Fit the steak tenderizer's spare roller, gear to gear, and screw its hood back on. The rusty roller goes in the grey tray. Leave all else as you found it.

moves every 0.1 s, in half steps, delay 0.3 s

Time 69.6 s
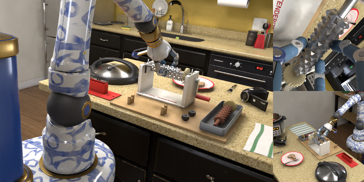C519 R536566528542573554536432563041t500471652i522518650m478516650e468486433

R500510500
R500508500
R500508500
R499508497
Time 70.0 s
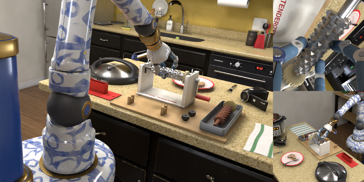C519 R536569528542573554536432563041t500471652i522518650m478516650e469486434

R499510497
R500510500
R500508500
R498508499
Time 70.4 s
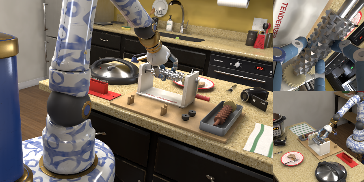C519 R536571528542573554536432563041t500471652i522518650m478516650e469486435

R498506499
hold
hold
Rt500487498i516509500m484509500
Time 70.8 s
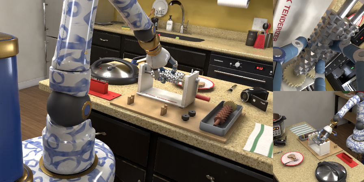C519 R536573528542573554536432563041t500471652i522518650m478516650e469486436

Rt500485496
Rt500488495i516508500m484509500
R500502500t500482496i512505499m489506499
Rt500495499i503499498m497500498
Rt500501500i500496498m501497498
